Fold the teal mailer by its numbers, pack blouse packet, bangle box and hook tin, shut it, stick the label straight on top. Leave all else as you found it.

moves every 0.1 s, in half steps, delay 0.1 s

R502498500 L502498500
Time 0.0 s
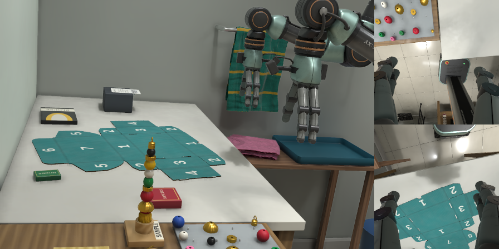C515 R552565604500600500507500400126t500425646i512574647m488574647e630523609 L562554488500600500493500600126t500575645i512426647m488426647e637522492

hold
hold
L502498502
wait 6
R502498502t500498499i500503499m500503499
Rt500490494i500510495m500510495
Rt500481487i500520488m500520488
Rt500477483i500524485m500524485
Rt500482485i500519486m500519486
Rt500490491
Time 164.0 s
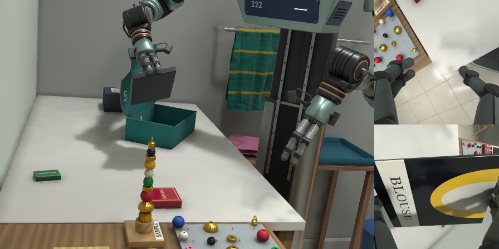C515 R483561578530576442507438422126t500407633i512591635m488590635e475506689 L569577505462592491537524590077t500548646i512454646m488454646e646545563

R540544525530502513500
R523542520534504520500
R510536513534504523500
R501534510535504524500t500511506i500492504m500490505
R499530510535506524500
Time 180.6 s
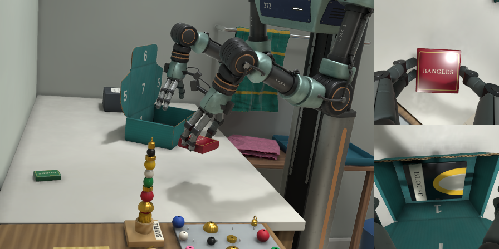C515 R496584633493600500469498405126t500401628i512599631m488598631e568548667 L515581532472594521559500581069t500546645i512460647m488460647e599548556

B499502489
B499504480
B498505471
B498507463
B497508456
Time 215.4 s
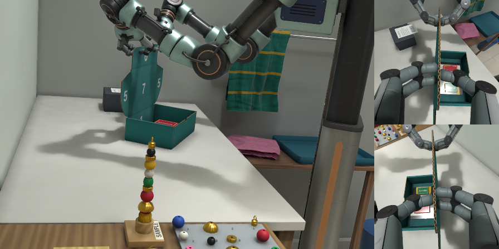C515 R474544655479567429405503531000t500489630i512506631m488506631e557536675 L465544629525567570595497469000t500512630i512494631m488494631e521535566

Rt500506495i500494496m500494496 Lt500491493i500507494m500508494
Rt500511492i500490493m500490493 Lt500487491i500510493m500510493
Rt500512491i500489493m500489493 Lt500488493i500509495
Rt500512492m500489494 Lt500488493i500510495m500510494
Ri500489494
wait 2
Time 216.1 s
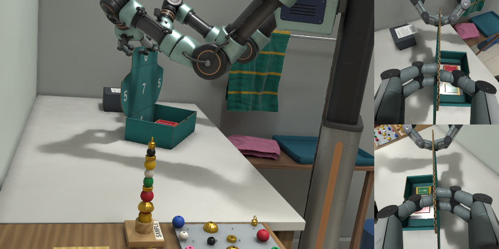C515 R474545655479567429405503531000t500490629i512505630m488505630e557536675 L465545629525567570595497469000t500510629i512495630m488495630e522535566

hold
R502500499 L501500497
R502502499502500504500 L501502497502500504500
R510502498507500521500 L509502496506500522500
R519504493514500540500 L519504493512500541500
R525506493516500550500 L524508491517500552500
R523510494518498553500 L523510492518500553500
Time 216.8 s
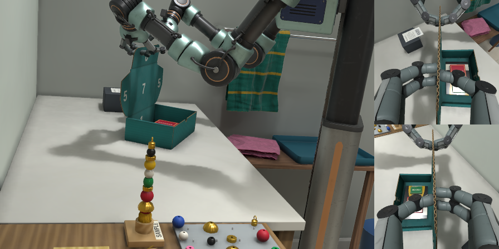C515 R475545654466566433407483531000t500490629i512505630m488505630e562540673 L467545629512566575594518470000t500510629i512495630m488495630e527539565

R517514494518498553500 L516516492515500552500
R514520496518500553500 L511520495516500554500
R512524497518500553500 L511524495516500554500
R510528498518500553500 L509528496516500554500
R510532498518500553500 L509532496515500552500
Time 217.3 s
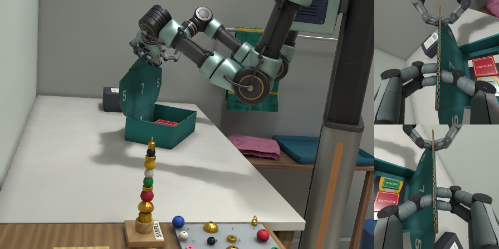C515 R479547653436551442427436524000t500490629i512505631m488505630e583548666 L471547628482551584573564477000t500510629i512495630m488495630e549547559

R507534497517500552500 L507534497517500552500
R507536497517500552500 L505536497517500552500
R505536497517500552500 L504536498517500552500
R502536499517500552500i500489492m500487492 L502536499517500552500
R497536499517500552500 L498538501517500552500m500513493
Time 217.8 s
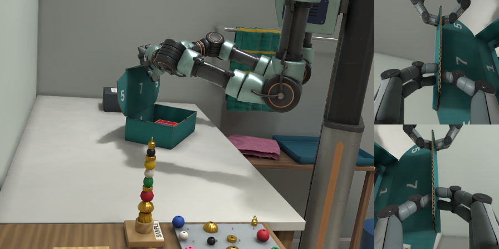C515 R480553653418524448466407511000t500490629i512505631m488507631e602549660 L472553627464524590534593489000t500510629i512495630m488493630e567549553

R496536500516500550500 L495536503516500550500
R494536501516500548500 L493536503516500548500
R495532503515500542500 L493532503512500541500
R496526502511500533500 L495526503510500531500
R498518501506500517500 L496518502506500517500
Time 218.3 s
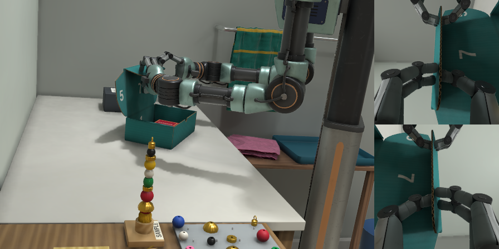C515 R479559653414494450508400497000t500490629i512505631m488508631e604549660 L470559628460494591492600503000t500510629i512495631m488492631e569549551

hold
hold
L502508499
Rt500510494i500491494m500488494 L502508499498500496500t500491494i500509494m500512493
R504498498495500485500t500504498i500496498m500495498 L502498499495500485500t500496498i500504498m500505498
R505488497491500471500t500499500i500501500m500501500 L504488500491500471500t500501500i500499500m500499500
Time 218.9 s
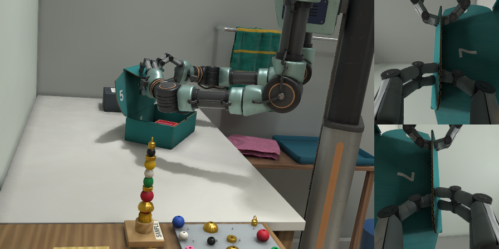C515 R478559653414490450515401495000t500490629i512505631m488508631e603549660 L470559628460490591486599505000t500510629i512495631m488492631e567549551

R507476497488500459500t500498500i500502500m500502500 L508476498486500460500t500502500i500498500m500498500
R510468498485500454500t500497500i500503500m500503500 L509466496485502454500t500503500i500497500m500497500
R512462501484500450500t500496500i500504500m500504500 L507462492485500449500t500504500i500496500m500496500
R511466506483500448500t500489501i500514500m500511500 L506466489485500448500t500511501i500486500m500489500
R515470517482500447500t500488501i500519499m500513500 L502470477483500448500t500512501i500484500m500487500
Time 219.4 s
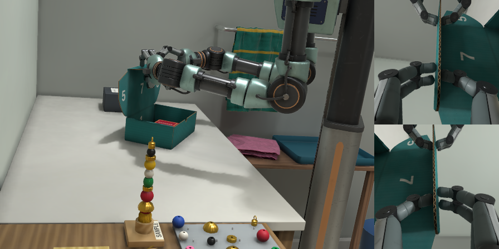C515 R480554653415514449480402506006t500487630i512509631m488511631e606549659 L472554627461514591520598494006t500513630i512492631m488489631e570549551

R521478536484502450500i500513500 L496478458484500450500
R526484556486502456500i500506500 L490484441486498456500i500494500
R528490566487500462500 L485490430487498462500
R525492568489502461500t500500499 L481492430485498463500t500501499
R513498558493504452500t500500499 L475498446478496457500t500500499
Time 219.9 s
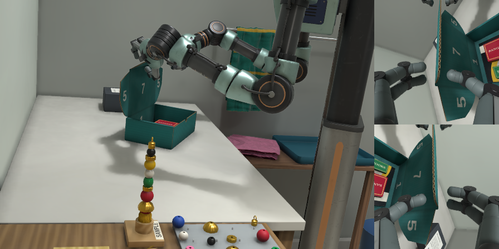C515 R487549666428543446439423519032t500475631i512524631m488523631e603546686 L469549613473543586560577480032t500525630i512476631m488476631e554547533

R499502547497506442500 L472504462470494450500
R487508539499508432500 L467508476461492445500
R480510533500510429500 L464510484456490443500
R479510530502510428500 L465510487453490442500
R484508527503510430500 L471508489457490445500
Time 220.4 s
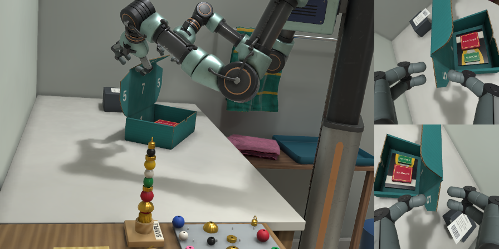C515 R485552677454572448411462525032t500475630i512524631m488524631e583542691 L462552604493572569587538469032t500525629i512476631m488476631e534543539

R490506520504508441500 L478506490465492457500
R493506514501506460500 L488504492478496473500
R499502507502502479500 L497502495490498487500
hold
hold
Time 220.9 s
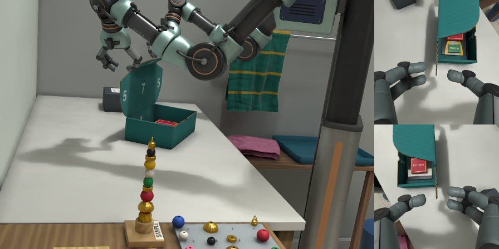C515 R482554682487586451405504531032t500475630i512524631m488524631e560535688 L456554602517586548595499469032t500525629i512476631m488476631e518535553

hold
hold
hold
L500500500
hold
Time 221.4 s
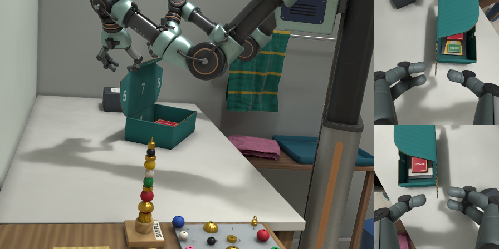C515 R483554682487586451405504531032t500475630i512524631m488524631e560535688 L457554602517586548595499469032t500525629i512476631m488476631e518535553

hold
hold
R502506495 L503506503
R501514488 L504516509
R499524483499500498500 L507526515499500498500
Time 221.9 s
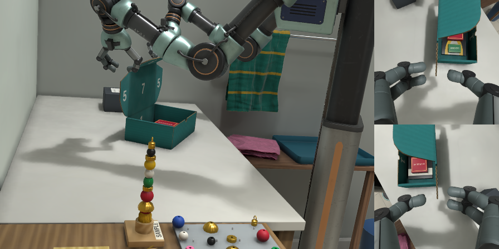C515 R483555682487586451405503531032t500475630i512524631m488524631e560535688 L457555603517586548595499469032t500525629i512476631m488476631e518535553

R497532479 L508532516
R496536478 L507534519
R496536478 L507534519
R499526483502502499500 L508528516500500500500
R499520487 L508520512
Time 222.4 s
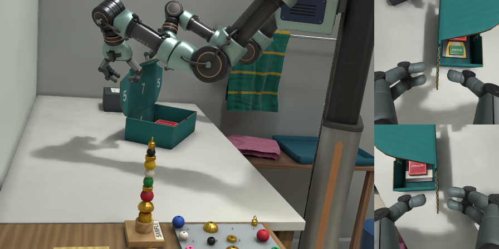C515 R481565676488587451405505531032t500475630i512524631m488524631e561537681 L458565608518586548595498469032t500525629i512476631m488476631e521537558

R500510491500500500500 L504508505
L503502501
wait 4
L502496499
hold
L504496498
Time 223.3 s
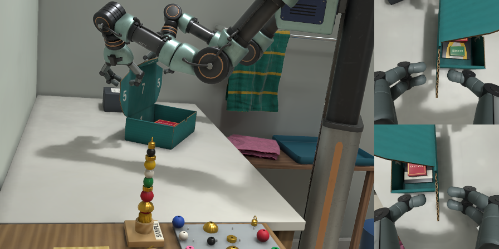C515 R481566675488587451405505531032t500475630i512524631m488524631e561538680 L458566609518586548595498469032t500525629i512476631m488476631e522537559

hold
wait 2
Rt500505500i500495500m500495500 Lt500495500i500505500m500505500
hold
Ri500495500m500495500 Li500505500m500505500
Rt500503500i500495500m500494500 Lt500497500i500505500m500505500
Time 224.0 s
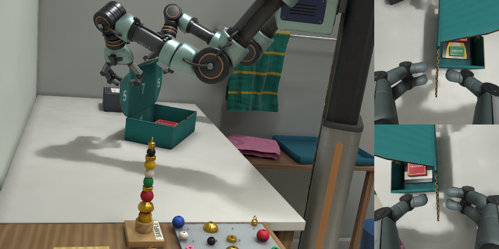C515 R481566675488587451405505531024t500479630i512520631m488520631e561538680 L459566609518586548595498469024t500521629i512480631m488480631e522537558

Ri500495500m500495500 Li500505500m500505500
Rt500503500i500495500m500494500 Lt500497500i500505500m500505500
Rt500503500i500495500m500494500 Lt500497500i500505500m500506500
Rt500504500i500495500m500494500 Lt500496500i500505500m500505500
Rt500504500i500495500m500494500 Lt500496500i500505500m500506500
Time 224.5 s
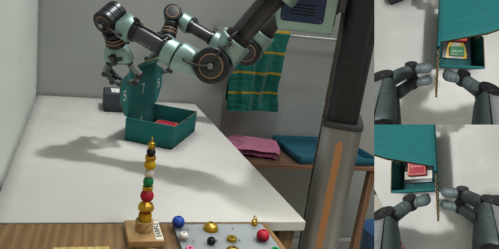C515 R481566675488587451405505531014t500482630i512514631m488513631e561538680 L459566609518586548595498469014t500518630i512486631m488487631e522537558

Rt500504500i500495500m500494500 Lt500496500i500506500m500506500
Rt500504500i500495500m500495500 Lt500496500i500506500m500506500
Rt500505500i500495500 Lt500495500i500505500
Rt500505500i500496500m500500499 Lt500499499i500501499m500501499
Rt500501498i500499499m500497498 Lt500497497i500502497m500503497
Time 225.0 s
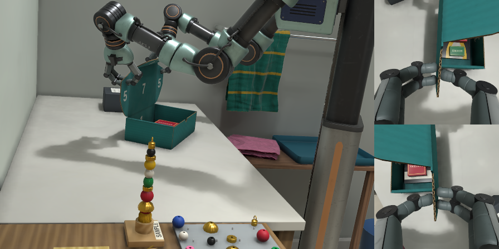C515 R481566675488587451405505531001t500488630i512507631m488506632e561538680 L459566609518586548595498469001t500512630i512494631m488494631e522537558

Rt500504496i500496497m500494496 Lt500494495i500505496m500506496
Rt500507494i500494495m500491495 Lt500492494i500506496m500507495
Rt500508494i500494496m500491495 Lt500491495i500507497m500508496
Rt500509495i500494497
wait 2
R506496499500512500500 L505496497499488498500
R508496498500528500500 L508496498499474498500
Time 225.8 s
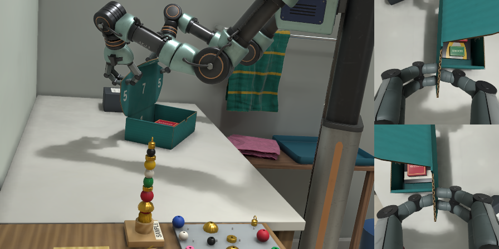C515 R481566675488587451405505531000t500490629i512505630m488505631e561538680 L459566609518586548595498469000t500511629i512496630m488495630e522537559

R513498494502542499500 L514498498498458501500
R516496492502550499500 L518496496498450501500
R515496491502556499500 L519496498500444500500
R515496489501556497500 L518498501501444497500
R515498484495556498500m500490494 L521500502504444494500
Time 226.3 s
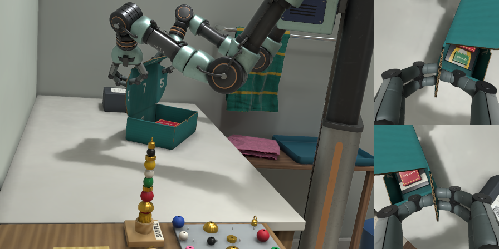C515 R484566674470588462427504568000t500490629i512504630m488506631e573544674 L461566608497587550599497511000t500511629i512496630m488495631e536544557

R516500482488556497500 L524500504508444490500
R517500479483554497500 L526500508511448486500
R516500477479552497500 L527500510517450484500
R513500476470546496500 L525502511523454478500
R509500476462542498500 L522502514530458475500
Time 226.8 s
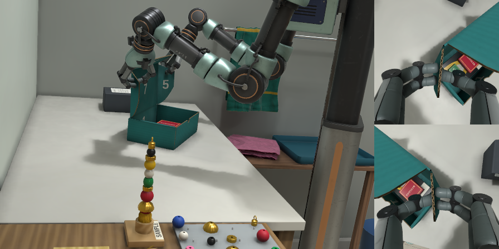C515 R487566671457585469463515592000t500489630i512505630m488506631e582547667 L466566609483584552585486551000t500511629i512496630m488495631e547547558

R506502475460540503500 L518504516535462480500
R506504475460538510500 L518504516539462484500
R510506473465534519500 L525508515541464492500
R516510473472530526500t500512491m500490495 L528512513539470504500
R529518473489516538500 L539520504531486523500t500487491i500507497
